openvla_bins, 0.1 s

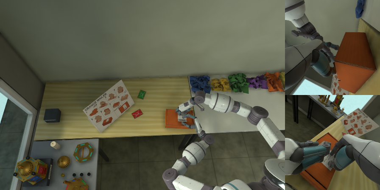R 356 159 1817, 2 49 87, -99 16 -7, 23, tips 22 36 153, 30 80 154, 6 80 154. L 362 217 1769, -89 -18 43, -13 98 14, 29, tips 20 -31 153, 30 -80 155, 6 -80 154. Base. Camera 2578, -1 -47 -88

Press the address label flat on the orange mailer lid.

128 128 128 128 128 128 55 128 128 128 128 128 128 128 128 128 128 128 128 128 128 128 61 128 128 128 128 128 128 128 128 128 128 128 128
